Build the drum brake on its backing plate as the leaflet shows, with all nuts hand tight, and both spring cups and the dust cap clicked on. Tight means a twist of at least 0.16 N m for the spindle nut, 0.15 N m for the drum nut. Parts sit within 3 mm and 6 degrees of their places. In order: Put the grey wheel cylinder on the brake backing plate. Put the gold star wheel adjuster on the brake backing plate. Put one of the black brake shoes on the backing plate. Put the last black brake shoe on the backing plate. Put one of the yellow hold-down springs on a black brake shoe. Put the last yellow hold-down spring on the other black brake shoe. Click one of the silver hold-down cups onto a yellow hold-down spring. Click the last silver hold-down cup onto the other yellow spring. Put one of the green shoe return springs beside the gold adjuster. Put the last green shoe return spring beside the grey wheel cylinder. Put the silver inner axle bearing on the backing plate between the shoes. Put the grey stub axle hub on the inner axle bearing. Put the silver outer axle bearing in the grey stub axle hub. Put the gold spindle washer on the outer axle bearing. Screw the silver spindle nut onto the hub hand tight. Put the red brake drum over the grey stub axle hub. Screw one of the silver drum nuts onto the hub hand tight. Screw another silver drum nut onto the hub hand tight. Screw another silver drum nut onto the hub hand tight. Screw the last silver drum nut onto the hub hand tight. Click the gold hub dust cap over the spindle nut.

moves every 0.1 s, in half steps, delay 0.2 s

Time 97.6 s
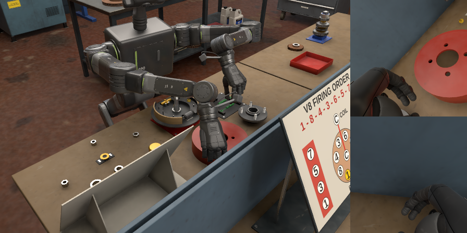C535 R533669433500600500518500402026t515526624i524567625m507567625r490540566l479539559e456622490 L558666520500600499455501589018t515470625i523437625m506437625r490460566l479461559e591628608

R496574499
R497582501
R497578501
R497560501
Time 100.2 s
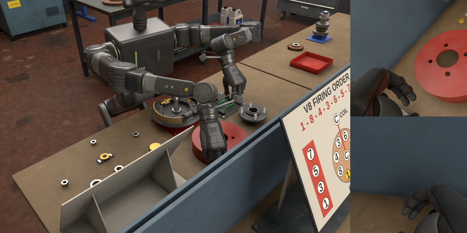C535 R533671433500600500518500402026t515526624i524567625m507567625r490540566l479539559e456622490 L558666520500600499455501589018t515470625i523437625m506437625r490460566l479461559e591628608

R497580507
R500578506e508536501
R499562504
R499542504
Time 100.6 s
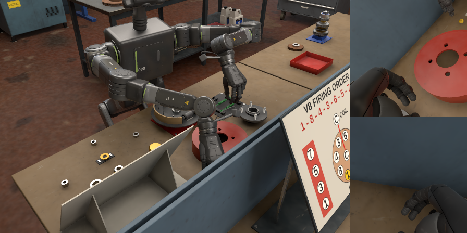C535 R533685434500600500518500402026t515526624i524567625m507567625r490540566l479539559e455629489 L558666520500600499455501589018t515470625i523437625m506437625r490460566l479461559e591628608

R497522503
hold
hold
hold
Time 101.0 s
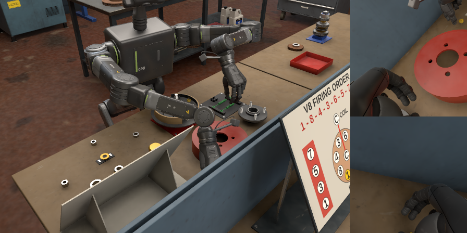C535 R534693435500600500518500402026t515526624i524567625m507567625r490540566l479539559e456633489 L558666520500600499455501589018t515470625i523437625m506437625r490460566l479461559e591628608

R497480501
R497460501
R497434501
R497420501
R497414501
